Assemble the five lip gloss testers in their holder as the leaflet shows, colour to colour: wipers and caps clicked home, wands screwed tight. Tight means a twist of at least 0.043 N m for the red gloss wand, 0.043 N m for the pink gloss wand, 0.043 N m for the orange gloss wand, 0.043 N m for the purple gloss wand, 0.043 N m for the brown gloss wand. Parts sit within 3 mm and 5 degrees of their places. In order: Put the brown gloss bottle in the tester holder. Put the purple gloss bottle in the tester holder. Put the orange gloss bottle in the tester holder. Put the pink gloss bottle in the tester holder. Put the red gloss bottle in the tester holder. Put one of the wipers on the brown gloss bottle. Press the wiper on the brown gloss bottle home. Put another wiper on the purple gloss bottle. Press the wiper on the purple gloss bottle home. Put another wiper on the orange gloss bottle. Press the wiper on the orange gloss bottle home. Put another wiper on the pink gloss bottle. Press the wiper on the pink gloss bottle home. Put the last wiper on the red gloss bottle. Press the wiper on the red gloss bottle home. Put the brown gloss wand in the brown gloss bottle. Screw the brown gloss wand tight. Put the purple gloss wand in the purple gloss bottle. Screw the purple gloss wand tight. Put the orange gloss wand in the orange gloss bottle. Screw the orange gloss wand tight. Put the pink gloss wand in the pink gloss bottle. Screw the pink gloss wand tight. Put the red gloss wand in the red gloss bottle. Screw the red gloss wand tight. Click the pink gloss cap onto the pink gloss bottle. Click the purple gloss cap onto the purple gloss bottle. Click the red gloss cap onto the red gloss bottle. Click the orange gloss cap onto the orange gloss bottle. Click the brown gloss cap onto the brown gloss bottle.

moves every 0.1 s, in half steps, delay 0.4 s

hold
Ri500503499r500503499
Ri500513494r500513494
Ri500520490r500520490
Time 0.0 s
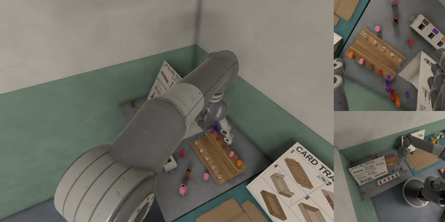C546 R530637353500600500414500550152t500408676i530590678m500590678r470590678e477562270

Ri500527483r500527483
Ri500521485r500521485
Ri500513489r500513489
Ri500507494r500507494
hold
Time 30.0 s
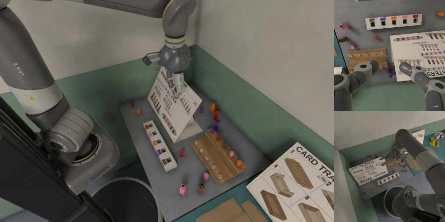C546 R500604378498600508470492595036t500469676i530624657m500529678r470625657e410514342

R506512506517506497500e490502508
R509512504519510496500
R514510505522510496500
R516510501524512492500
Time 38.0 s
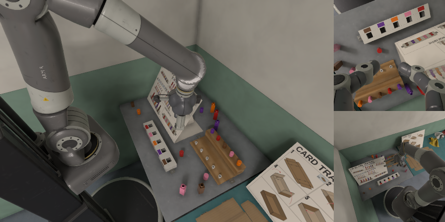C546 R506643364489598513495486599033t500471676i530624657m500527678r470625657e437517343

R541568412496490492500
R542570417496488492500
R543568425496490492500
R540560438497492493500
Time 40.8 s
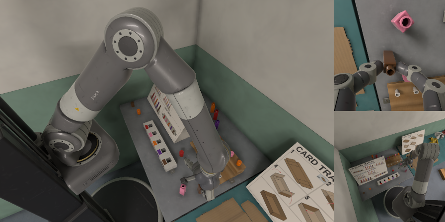C546 R529692322498600505474494596020t500478676i530624658m500521678r470625656e481540337

R500498500i500492506m500487495r500492506
R500490500t500510497i500492506m500486495r500492506
R496480502i500492505r500492506
R484478516500498500500i500492505r500492505
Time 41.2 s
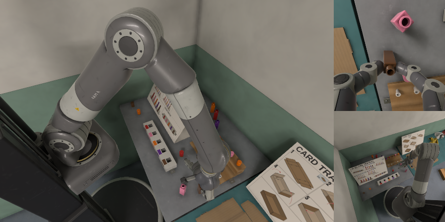C546 R529692322498600505474494596018t500479676i530618663m500520677r470620661e481540337

R472478531500496500500i500492505r500492505
R454474546500494500500i500492505r500492505
R442466557500492500500i500493504r500492505
R434462566500488500500i500496502r500492504e435458531
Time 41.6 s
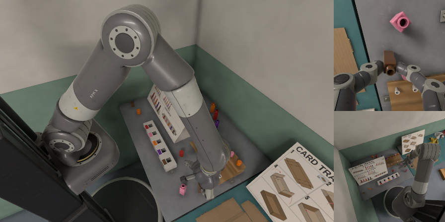C546 R528689323499600505474494596017t500479676i530608670m500520677r470610668e478537338

R429464570500488500500e431460531
R427472569499486502500i500498501r500496502e434466526
R432482565501486503500i500498501r500497501e444474518
R440498561501488503500
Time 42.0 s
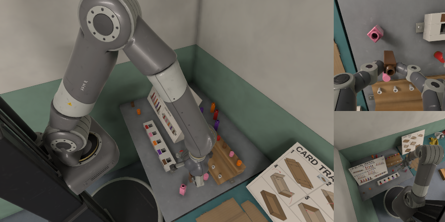C546 R515682335499600505467495594017t500479676i530600675m500520677r470600674e466529343

R446510555502492501500
R460512545502496501500
R473510530
R487504515
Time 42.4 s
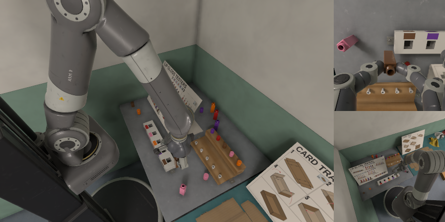C546 R500678350498600505458495591017t500479676i530598675m500520677r470595676e453523348

R497500505500500500500
hold
hold
R501508498502498501500
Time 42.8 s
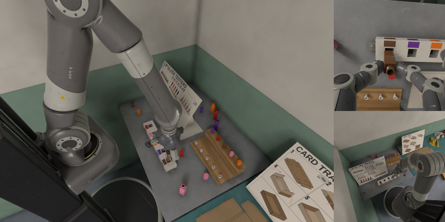C546 R494680357498600505456495590017t500479676i530598675m500520677r470595676e452522350

R501518498503498502500
R501526498
R501528498
R500528500
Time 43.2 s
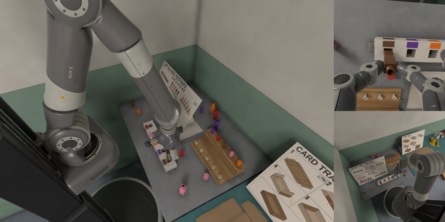C546 R493681357498600505456494590017t500479676i530598675m500520677r470595676e453523350

R500524500
R500520500
R500514500
R500508500
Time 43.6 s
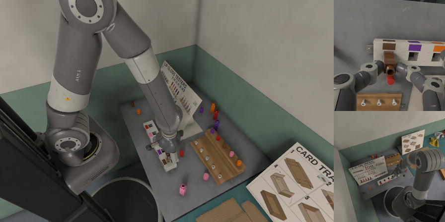C546 R494687356497600506456493589017t500479676i530598675m500520677r470595676e460526350

R500502500
hold
hold
Rt500507497i500499500m500489496
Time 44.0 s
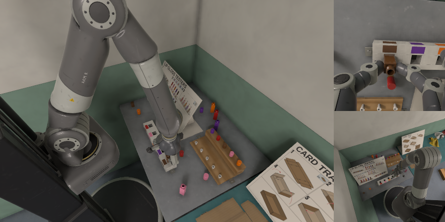C546 R494690356497600506456493589017t500480676i530598675m500520677r470595676e463528350

R500498500t500502499m500496499
Rt500499500i500501500m500501500
Rt500498500i500501500m500502500
Rt500497500m500503500
Rt500496500m500504500
Rt500495500i500513492m500504500r500514493
Ri500520487m500502500r500517491
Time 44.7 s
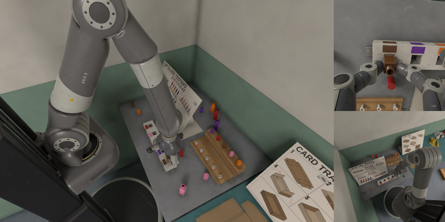C546 R494690356497600506456493589020t500478676i530598675m500521678r470595676e463528350

Ri500520487r500516490
R500496500t500498500i500514489m500501500r500516489
R500488500t500498500i500508493r500513490
R500480500i500505496r500509493
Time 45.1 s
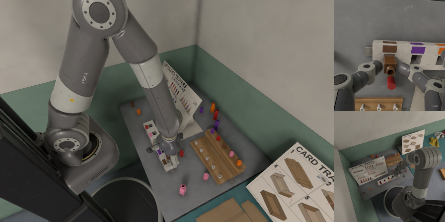C546 R494690356497600506456493589029t500474676i530604672m500526678r470602673e463528350

R500472500r500503497
R506462499500498500500i500501499r500505496
R518452498500494500500
R543452493500488500500r500503497
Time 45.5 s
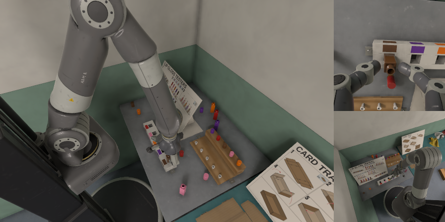C546 R494688357497600506456493589032t500471676i530623658m500527678r470621660e460526350

R573458492499482502500i500501499e502502504
R599468492499480502500
R612478498499480502500
R615488505500480500500
